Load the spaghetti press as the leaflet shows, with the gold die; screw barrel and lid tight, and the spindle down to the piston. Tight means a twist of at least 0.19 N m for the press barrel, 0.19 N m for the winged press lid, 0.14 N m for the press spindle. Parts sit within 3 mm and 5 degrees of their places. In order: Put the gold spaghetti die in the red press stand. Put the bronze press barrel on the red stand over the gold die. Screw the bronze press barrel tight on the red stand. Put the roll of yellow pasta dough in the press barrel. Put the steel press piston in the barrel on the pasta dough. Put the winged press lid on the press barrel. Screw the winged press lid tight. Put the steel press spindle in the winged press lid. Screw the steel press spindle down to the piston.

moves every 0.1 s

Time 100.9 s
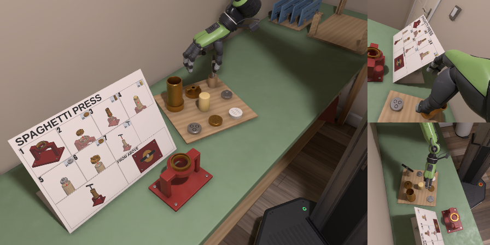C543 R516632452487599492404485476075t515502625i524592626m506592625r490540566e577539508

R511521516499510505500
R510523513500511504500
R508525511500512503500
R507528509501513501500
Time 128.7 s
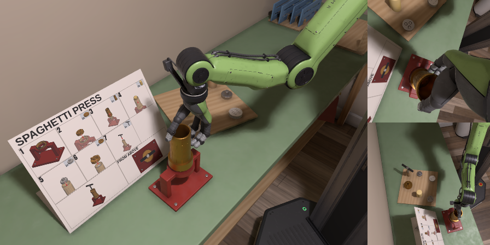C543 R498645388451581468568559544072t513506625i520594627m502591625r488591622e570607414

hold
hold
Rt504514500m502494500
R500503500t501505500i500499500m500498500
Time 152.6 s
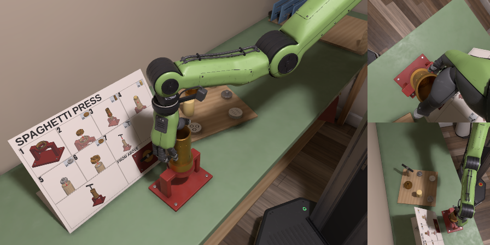C543 R497648388529580552462559429091t515493624i521597627m504601625r487602622e556594408

hold
Rt500505500i500503498m500496500r500497500
Rt500506500i500502498m500495500
Rt500506500m500495500r500496500
Rt500505500m500495500r500496500
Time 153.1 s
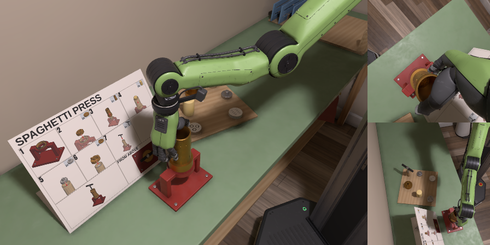C543 R497648388529580552461560429082t515499624i521595627m504596625r487598622e556594408

Rt500506500i500504498m500495500
Rt500501500i500504498m500495500r500496500
Ri500509498m500495500r500496500
Rm500495500r500496500
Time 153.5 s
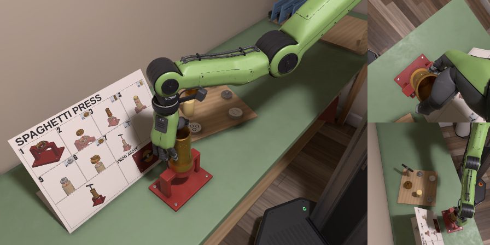C543 R497648388529580552461559429080t515500624i521598626m504591625r487593622e556594408

R500500500500502500500t500506501i500505499m500499500r500499500
R499500501501511500500t500515501i500497501m500498500
R499500502501522500500t501523500i500492502m500496500
R498500502501534500500t502523499i500491502m500494500
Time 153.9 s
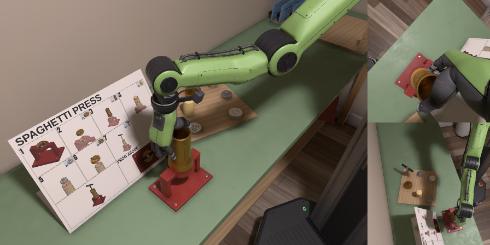C543 R498647388540580544446560441075t514505625i521596627m504593625r487592622e556594409

R497501502502544500500t502520499m500492499
R496502502502549501500i500494501m501490499
R497502503502549501500
R498501504501549501500t503519500i500495501m501491500
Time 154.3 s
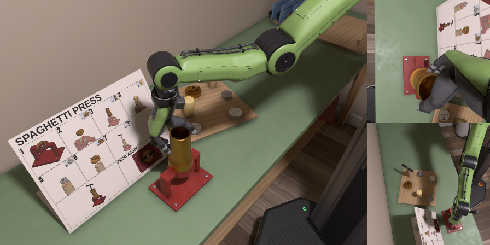C543 R498648388559581509420559492074t514505624i521596627m504592625r487592622e556596412

R498501504501550501500
R499501504501550501500
R499502504501550502500
R500502504500550502500t504518500
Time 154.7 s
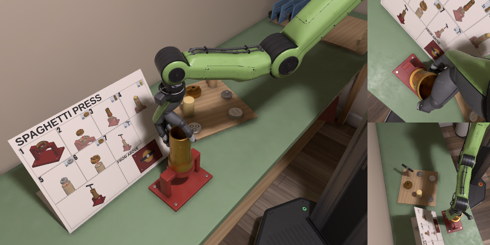C543 R498647388547582468434557549072t514506625i521595627m504591625r487592622e560600416

R501502504500550502500t504518499
R501503503499550501500
R501503502499550501500
R502503501498549501500t502518499
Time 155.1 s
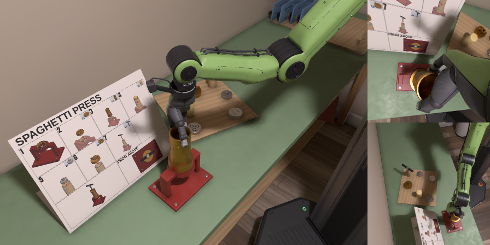C543 R498647388511583445483556581071t515505624i521594628m503590625r487592622e566605418

R502503500498549501500i499498500m500494499
R502503499497549501500
R503503498497549500500t504520500m501494500
R503503497497548500500
